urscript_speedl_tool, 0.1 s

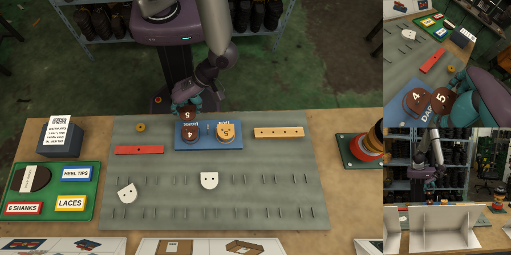R -60 657 336, 0 99 -14, -99 -2 -13, 36, tips 14 10 124, 14 77 125, 6 45 63, -10 42 56, -22 42 51. Base. Camera 1634, -6 92 39, 100 7 0

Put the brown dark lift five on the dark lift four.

speedl(in_tool([0.058, 0.001, 0.048, 0.00, 0.00, 0.00]), a=5)
rq_move(201)
set_thumb([0.000, 0.000, 0.000])
set_index([0.000, 0.000, 0.000])
set_middle([0.000, 0.000, 0.000])
set_ring([0.000, 0.000, 0.000])
set_little([0.000, 0.000, 0.000])
set_base([0.000, 0.000, 0.00])
